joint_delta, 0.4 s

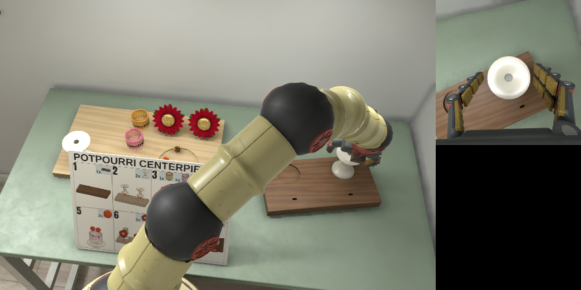R joints 48 39 18 80 37 26 113, 596 -518 115, 43 -9 -90, -21 -98 0, 102. Torso joints 250. Base. Camera -149 -169 1135, 59 3 -81, 8 -100 2

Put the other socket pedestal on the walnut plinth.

R488442495543483522507506 B500500500
